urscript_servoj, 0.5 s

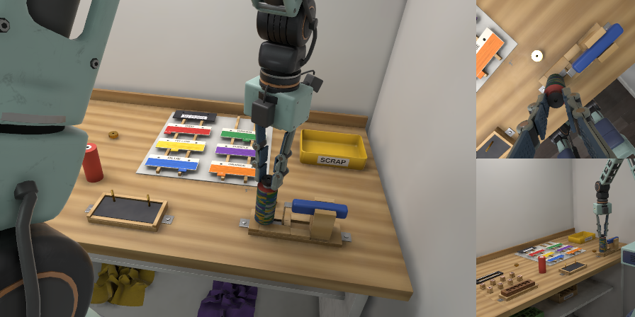R joints 22 27 0 111 0 42 8, 453 -168 141, 0 0 -100, -50 -87 0, 24. Torso joints 380. Base. Camera -67 -170 541, 81 10 -58, 15 -99 4
servoj([0.3803, 0.4761, 0.0031, 1.9361, -0.0050, 0.7265, 0.1445])
rq_move(210)
set_torso([0.380])
set_base([0.000, 0.000, 0.0000])

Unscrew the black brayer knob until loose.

servoj([0.5850, 0.4886, 0.2527, 1.9352, -0.1783, 0.7395, -0.7999])
rq_move(229)
set_base([0.000, 0.000, 0.0001])
